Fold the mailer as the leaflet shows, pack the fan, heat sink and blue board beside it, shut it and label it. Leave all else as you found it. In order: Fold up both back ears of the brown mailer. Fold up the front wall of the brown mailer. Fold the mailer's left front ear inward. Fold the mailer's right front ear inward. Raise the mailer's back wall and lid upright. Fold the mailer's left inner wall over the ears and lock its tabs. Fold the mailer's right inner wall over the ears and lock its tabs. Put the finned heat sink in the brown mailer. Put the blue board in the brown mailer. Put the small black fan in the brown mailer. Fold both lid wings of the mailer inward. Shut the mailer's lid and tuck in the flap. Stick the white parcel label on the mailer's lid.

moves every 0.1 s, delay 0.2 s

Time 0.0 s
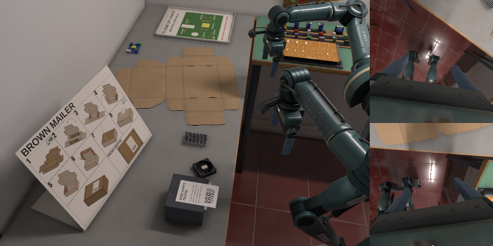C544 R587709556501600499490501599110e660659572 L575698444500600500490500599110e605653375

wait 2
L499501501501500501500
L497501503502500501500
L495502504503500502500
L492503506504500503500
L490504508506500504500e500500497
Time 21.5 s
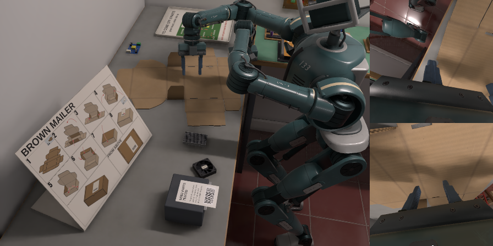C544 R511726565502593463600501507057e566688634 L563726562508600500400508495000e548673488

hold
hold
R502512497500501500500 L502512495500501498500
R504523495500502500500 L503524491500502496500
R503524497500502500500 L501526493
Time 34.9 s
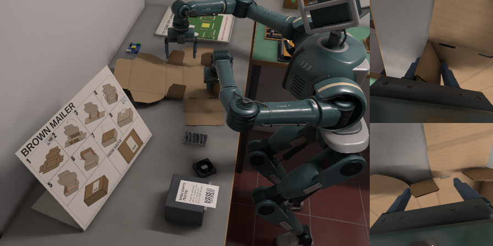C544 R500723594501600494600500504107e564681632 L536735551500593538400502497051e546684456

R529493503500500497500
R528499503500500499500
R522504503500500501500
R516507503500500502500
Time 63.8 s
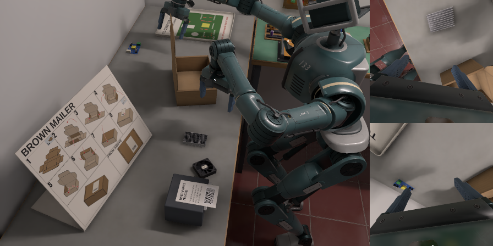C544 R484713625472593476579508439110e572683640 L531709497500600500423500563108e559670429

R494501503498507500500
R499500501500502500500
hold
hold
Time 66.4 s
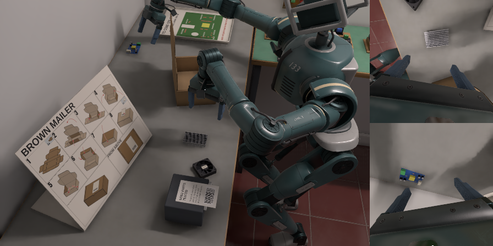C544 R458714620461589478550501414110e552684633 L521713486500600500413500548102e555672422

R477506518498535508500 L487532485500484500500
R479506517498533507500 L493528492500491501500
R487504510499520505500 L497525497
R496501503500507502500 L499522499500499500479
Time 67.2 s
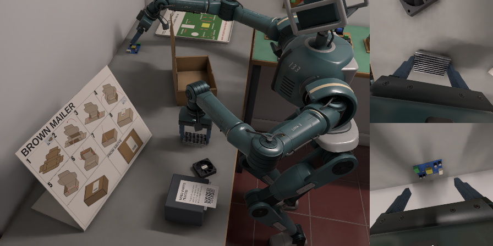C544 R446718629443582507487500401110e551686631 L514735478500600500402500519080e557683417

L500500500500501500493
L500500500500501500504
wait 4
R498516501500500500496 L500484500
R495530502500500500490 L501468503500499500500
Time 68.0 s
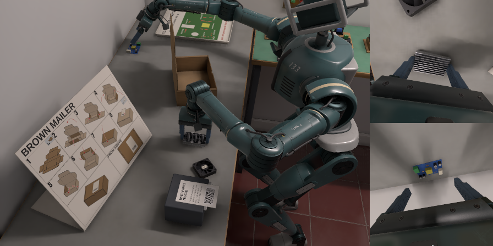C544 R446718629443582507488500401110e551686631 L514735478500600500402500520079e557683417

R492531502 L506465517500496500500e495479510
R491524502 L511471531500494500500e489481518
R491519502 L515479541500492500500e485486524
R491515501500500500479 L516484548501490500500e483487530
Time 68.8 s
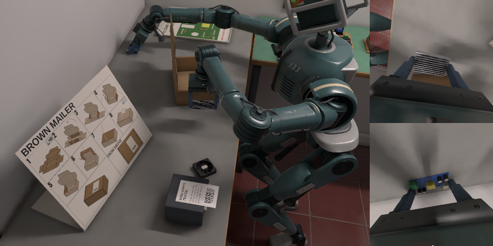C544 R440734630443582507488500401084e546692626 L521716504500600500400500502079e549671432

R500502501499500500493 L494491528500494500500
R500502501500500500504 L497496511
hold
L500500500501500500500
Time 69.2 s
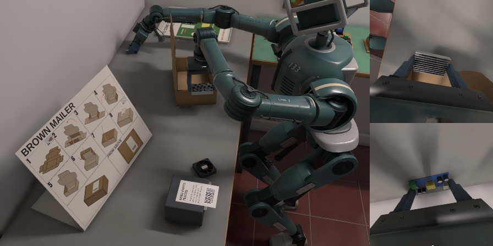C544 R440734630443582507487500401083e546692626 L519711520500600499401500490079e544667449

hold
hold
hold
hold
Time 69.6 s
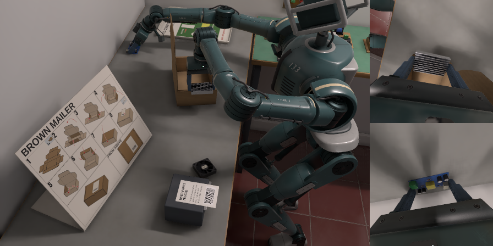C544 R440734630443582508488500401083e546692626 L519711520500600500401500490079e544667449

L496502524
L493505547
L492515548
L492527536
L495540518
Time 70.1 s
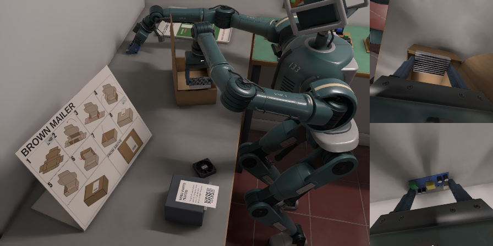C544 R440734630443582507488500401083e546692626 L517713533500600500400500490079e542667459

L498546503
L499538496
L500525497500500500513
L500512499
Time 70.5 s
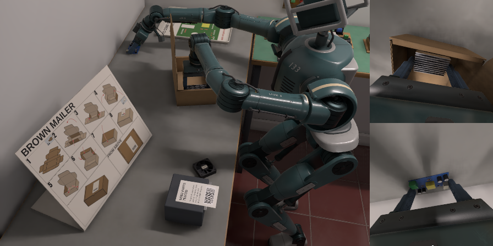C544 R440734630443582507488500401083e546692626 L516730539500600500401500490079e539675467

L499504500
hold
hold
hold
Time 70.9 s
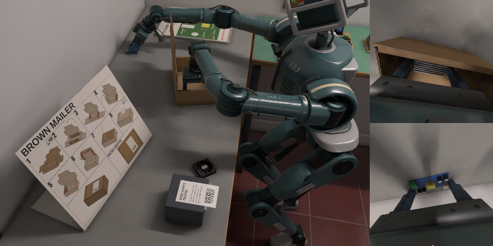C544 R440734630443582507488500401083e546692626 L516735538500600500401500490084e539678466

hold
hold
R501484499499499500500 L500475500
R506467497500497500500 L501451499500499500496
R520463490500487500500 L504444490
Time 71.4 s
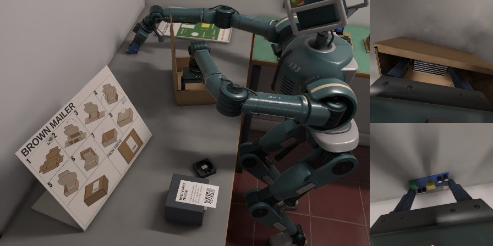C544 R440734630443582507488500401083e546692626 L516734538500600500400500490092e539678466

R535474483500476500500 L507453479501498500500
R543484480500470500500 L510471463502497501500e508485460
R547490478500467499500 L513489450503496501500e511494444
R547492476500465499500 L514499444504495500500
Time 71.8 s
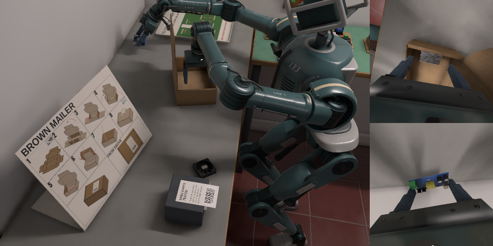C544 R451720625443582493513500401083e554688635 L518711532499600501401499488088e541668462

R548493476499465499500 L515502444503494500500
R548493476499465499500 L516503444503495501500
R548493476500465500500 L515504444503495501500
R548493476500465500500 L514505443503494500500
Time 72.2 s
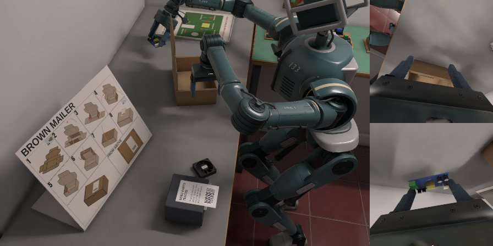C544 R471717615454582466560500420083e567690646 L524710507497600506402498480088e548667437

R548493477500465499500 L510506444504494500500
R548493476500465499500 L498511446505491501500e541514457
R548493476500466499500 L485515448507488502500
R548493477500466499500 L483513447506489502500
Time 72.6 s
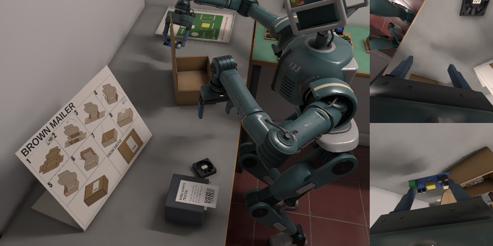C544 R492713604477582448592501461083e574690651 L529712483495599513404498471088e563674413

R544493478500468499500e499497500 L485508445505492502500
R527495487500479499500e498496500 L488504445504493501500
R509499496 L490503449503494501500
R501501499 L494502468502496501500
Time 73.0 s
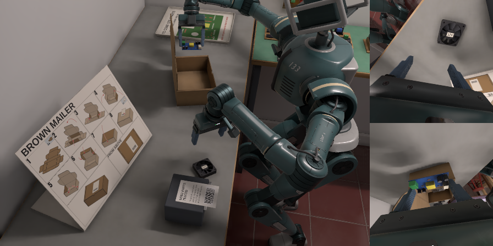C544 R512710595504582443600501507083e576690652 L522717459489597521410499456088e580680399

R500500500 L497500488
L499500498
hold
hold
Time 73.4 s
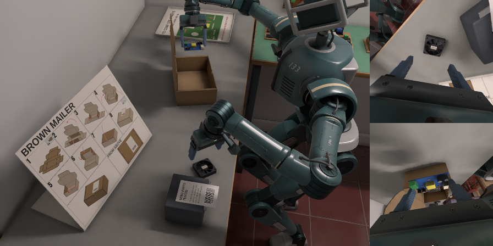C544 R513710594506582443599500510083e575689651 L520718447487597523412500452088e589683395

R500501476 L502515495500500500494
R500501452 L502529491500500500488
R500501443 L501532492
R500501445 L500527497
R500502446 L499522501
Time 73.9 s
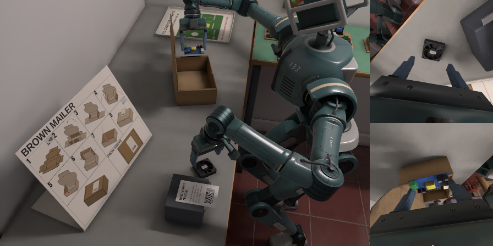C544 R512710584506582443599500510083e571689649 L521724445488597523412500452077e591685394

R500503448e476498482 L498517503500500500479
R500515458 L498510502
R500529470499500500500 L500503501
R500540485
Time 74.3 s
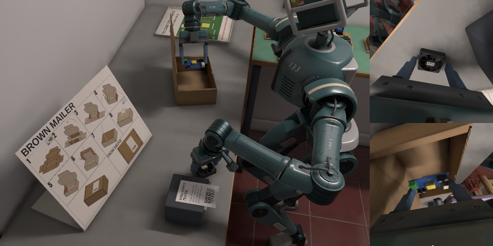C544 R512712560506582444599500510083e560689641 L520734445488597523412500452068e591688394

R500543496 L500500500500500500493
R500535501
R500523500500500501513
R501511500
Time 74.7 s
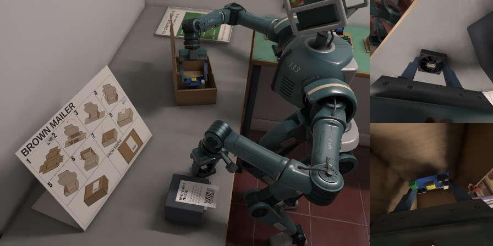C544 R512727552506582443599499510083e557696638 L520735445488597523412500452059e591688394

hold
hold
hold
hold
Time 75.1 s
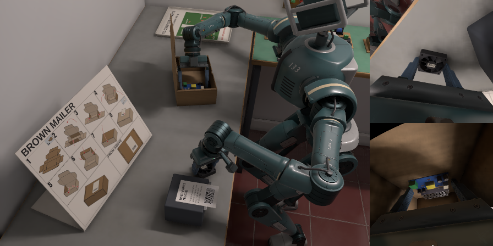C544 R512733552505582443600500510096e558698639 L520735445488597523412500452059e591688394

R500477501 L500482501
R500453502500500500460 L501465505e496489502
R501445509499501500460 L503466522500503500500e487488505
R501452519498502500460 L505477541500506500500e478491509
R501468535496504499460 L506487553500508500500e472490513
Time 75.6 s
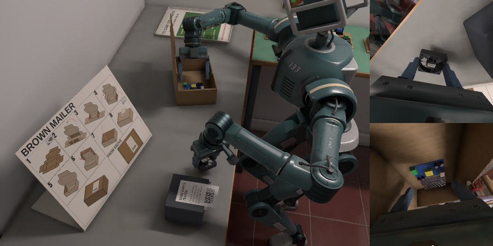C544 R513720552505582443600500510091e557694639 L520725447487597523412500453059e591686394

R502483549493504499467 L507492557500509500500
R502493555492505499500 L506493558500509500500
R502497556493505499500 L504493558500509500500
R502498555493505500500 L501491558501509500500
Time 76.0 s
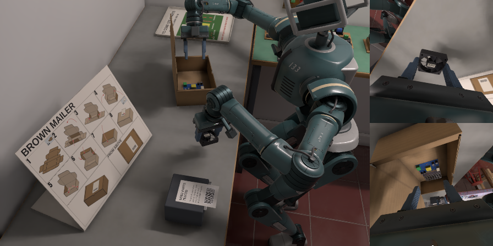C544 R513708570502577436600500504055e566690646 L523720470490597524407500464059e579681400

R500496554492505500500 L497489558501509500500
R490490549492506499500 L494488557500509500500e463487541
R478482540491507499500 L492488556500509500500e467486544
R466475524491506499500e480495492 L491487556501508500500e471487546
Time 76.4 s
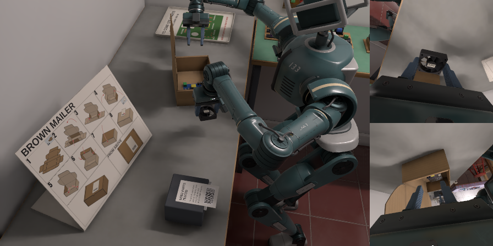C544 R513706594497568427600500495044e582691655 L523716496494597525403500477059e561678414

R457470509492506499500 L491488552501508500500
R455468502493506500500 L494493532
R459472501494505500500
R474481499496503500500 L500499499
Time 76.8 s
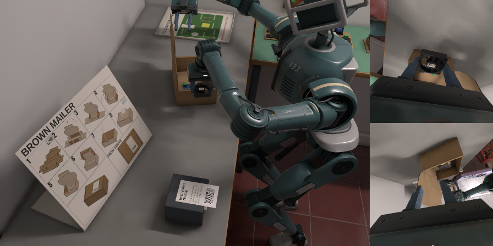C544 R497694604490558419599497486044e575689651 L519711519498597525401500490059e548672435

R489492498
hold
R499500499
hold
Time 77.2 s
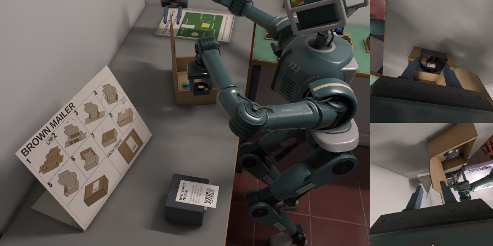C544 R488687604487554417598497483044e564687645 L519710520497597526401500490059e547671437

hold
L496501525
L491501549
L490502560
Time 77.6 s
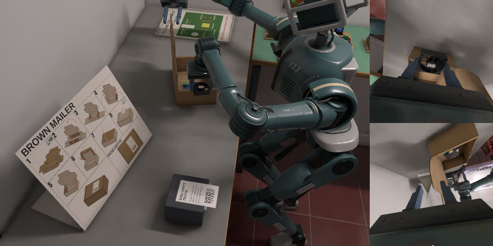C544 R488687604487554417598497482044e564687644 L519710521497597526401500489059e547671437

L491501560
L491501560
L491503560
L492511555
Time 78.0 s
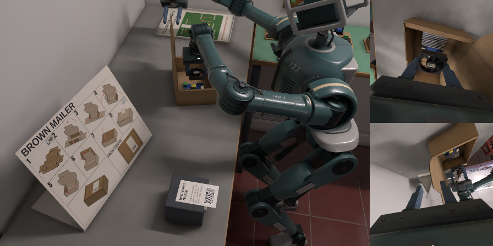C544 R488687604487554417598497482044e564687644 L514711547498597525401501490059e541670460

L493521546
L495537529
L497547512
L498541503
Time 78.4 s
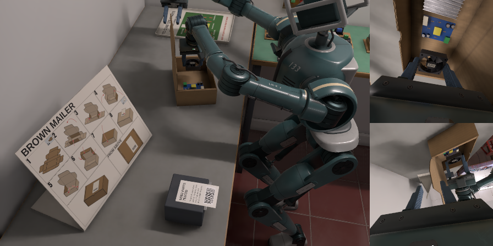C544 R488687604487554417598497482044e564687644 L511718569498597525401500490059e541672484

L499527502500500500513
L500513501
hold
hold
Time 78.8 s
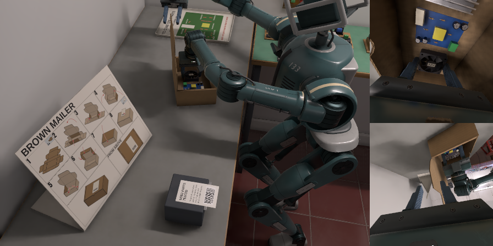C544 R488687604487554417598497482044e564687644 L511733571498597526401500490065e541681487

hold
L500500500
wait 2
L500473500
L501447498500500500472
L504441488502499501500
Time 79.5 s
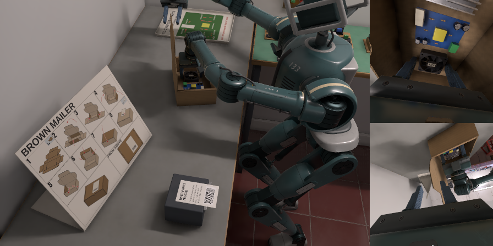C544 R488687604487554417598497482044e564687644 L511734571497597526401500490072e541682487

L507448475505498501500
L510464458509497501500
L514480446511497502500
L515488441512496502500
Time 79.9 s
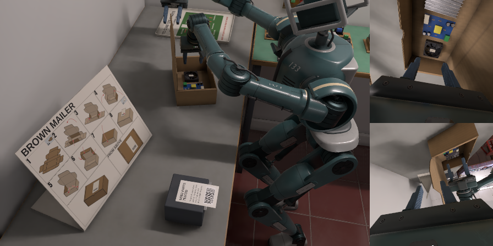C544 R488687604487554417598497482044e564687644 L512711565496596529401499488050e541670480

L516490440512496502500
L516490439512496502500e523511423
L515490439512495501500e531514427
L509489441513495501500e538518432
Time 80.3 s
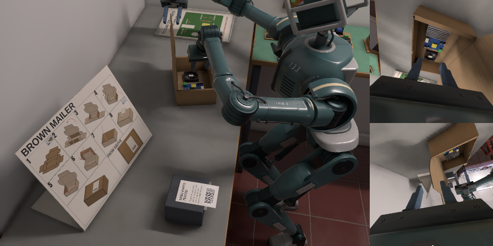C544 R488687604487554417598497482044e564687644 L519703541490589545402498482044e543672445

L499487444515495502500
L477483458517494503500
L455482474518493504500
L445482484518493503500
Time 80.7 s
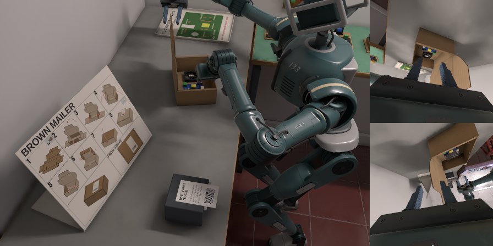C544 R488687604487554417598497482044e564687644 L522697515482577562404499473044e560679415

L447483488516494503500
L467489494510496502500
L487496498504498501500
L497499500
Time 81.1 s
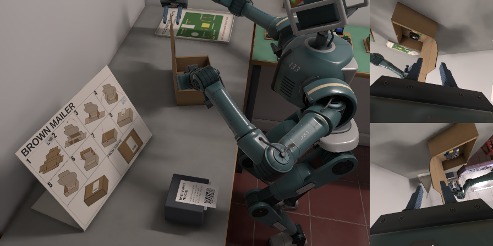C544 R488687604487554417598497482044e564687644 L501689506472557577407503464044e562687411

hold
hold
hold
hold
hold
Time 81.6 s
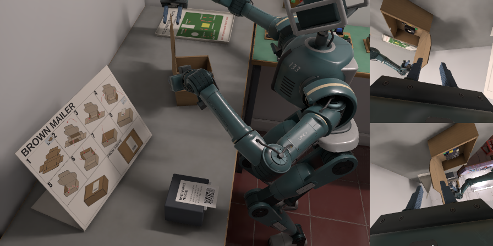C544 R488687604487554417598497482044e564687644 L497688505470554579407503463044e562688412

R498508486499502502500 L499508512500498502500
R497516473499503503484 L497516524500496503484
R497518472500502502500 L494518527500497502500
R497515477500503501468 L492515522500497501472
R502508484500510500500 L499509515499490500500
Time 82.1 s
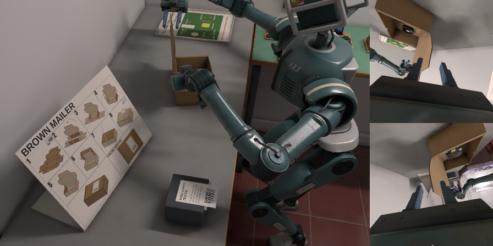C544 R487691598484553417598499480044e566689646 L497692511467553578408501460041e560688413

R509502493500518500481 L508502509499482500485
R513499498500524501500 L512499506500477500500
R512499498500526501497 L511500506501474500497
R512499496500528500500 L511500508500472499500e489483514
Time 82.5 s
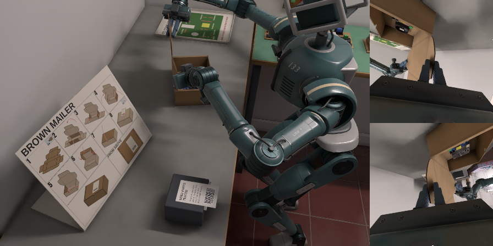C544 R488695590471553421594499465009e573691650 L497696518455554571415500447007e558686416

R512499495500530500504 L510500507500470499504e482482526
R511499494500527500500 L508500508500472500500
R506499495500515500500 L504499507500484500500
hold
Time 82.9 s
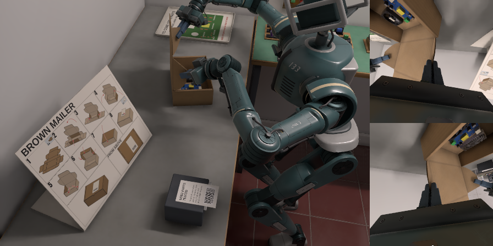C544 R494695589441554440571500430005e588689657 L502696521430554547444500417004e554679422

hold
R500500499500500500500
hold
L500500500
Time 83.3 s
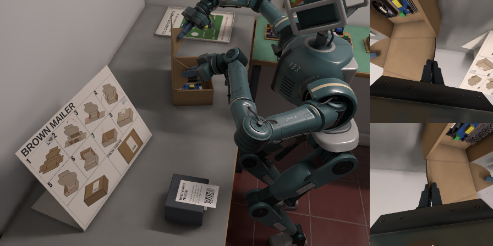C544 R495695587434554448561500421005e590688657 L503696522424554536457500410004e550677428

R500500500500498500525 L500500500500502500526
R501500501500492500500 L501500499500508500500
R501500504500485500540 L502500496500515500540
R501501510500477499540 L503500489500523500540
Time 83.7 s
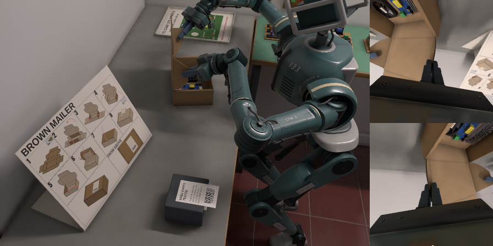C544 R495695587434554447562500422010e590688657 L503696523424554537455500411005e550677428

R500501518500471499533 L504500482500529500537
R499500525500471500500 L504500474501529500500
R499499531499473500500 L505499468501526500500
R493498528499478500500 L498497471500522501500
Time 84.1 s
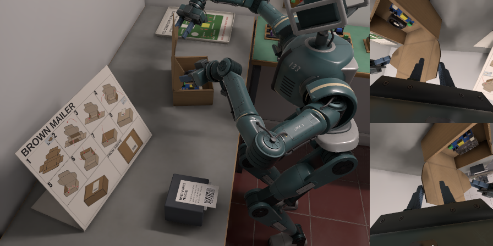C544 R495695592455554429584499446046e587689656 L504696518441554560429500430041e559681415

R479495514500485500500 L483494483500516501500
R468493503501489500500 L471493492500512500500
R464492500501491500500 L467492494500510500500
R472499491501494500500 L472499502500507501500
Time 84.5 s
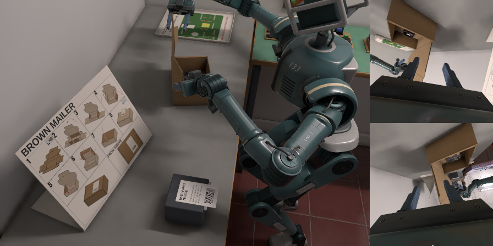C544 R491694603480553417597499476061e572691650 L502694507463553576410501456060e566687408

R484511477501497500500 L481511518
R502514472500498500500 L497514529499503500500e486501515
R523508474500495500500 L517508532499506500500e492497509
R531501475500492501500 L525501532500508500500
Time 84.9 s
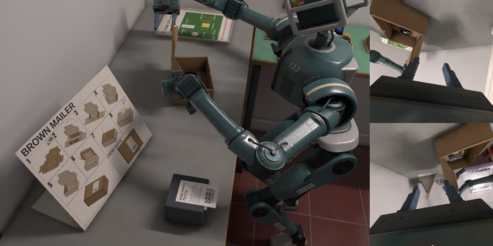C544 R480694598489553416599499487061e557689638 L490695509471553580406501466060e558689416

R524499472500491501500 L518500533500508500500
R514500468500490500500e493499495 L508500534500510500500
R508500466500488499500e487497488 L502500534500512500500
R506499468500490500494 L500500531500510500495
